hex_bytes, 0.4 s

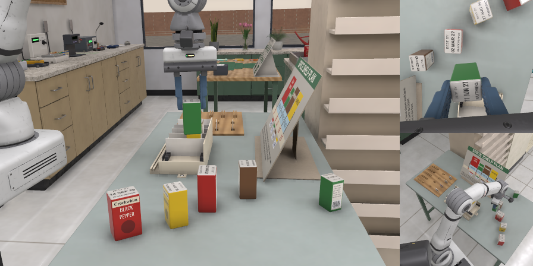R -23 187 818, 0 100 -1, -100 0 -7, 39. Base. Camera 418, -1 30 95, 100 2 0

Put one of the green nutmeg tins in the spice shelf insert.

33379E82F8017FD8C2BC3800800800
